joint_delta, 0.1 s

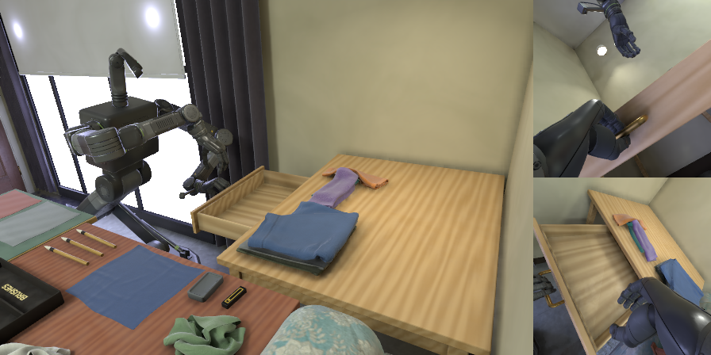R joints 109 27 -88 101 -102 78 -127, 519 -28 907, -16 -7 -98, 91 38 -17, 37, tips 15 21 124, 21 73 125, 4 72 126, -12 73 122, -27 76 109. L joints 59 39 -118 112 -65 -96 118, 449 125 698, 88 -8 -48, -47 5 -88, 0, tips 15 -39 124, 19 -51 125, 5 -45 124, -13 -46 120, -28 -55 109. Torso joints 172. Base. Camera 1310 -1086 1413, -43 81 -40, 89 45 -7

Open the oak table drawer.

R500500500499500500499501t500500500m500500500r500501500l500500500 L499500500501502500499500t500501499i500498500m500497499r500497500l500497500 B500500500
